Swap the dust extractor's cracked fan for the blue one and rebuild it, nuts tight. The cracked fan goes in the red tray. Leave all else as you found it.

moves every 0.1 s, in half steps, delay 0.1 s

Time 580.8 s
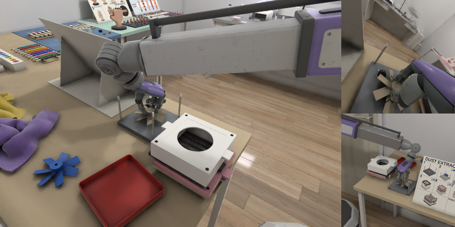C535 R487599396500600500586500552021t516528622i524563623m506565622r492529564l483531556e488543371

R501498502500510500500
R501498502500508500500
R502498499500508500500
R502496499498508501500
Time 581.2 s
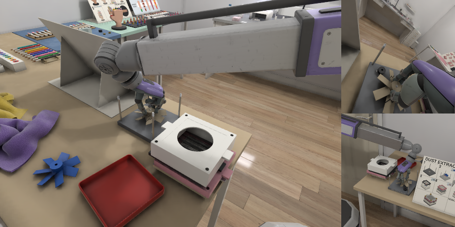C535 R487599396500600500589500545021t516528622i524563623m506565622r492529564l483531556e487543372

R501496502498506501500
hold
hold
R502498499
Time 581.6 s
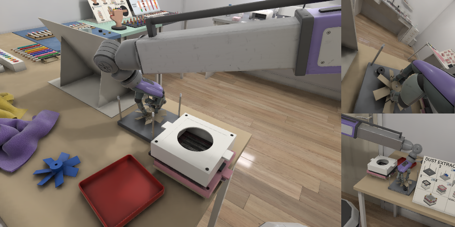C535 R487599396500600500591500542021t516528622i524563623m506565622r492529564l483531556e486543373

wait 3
R501494502500498500500
R501490502500494500500
R502484499500484500500
R502480499500472500500t502521492m499491497
R502476499500466500500
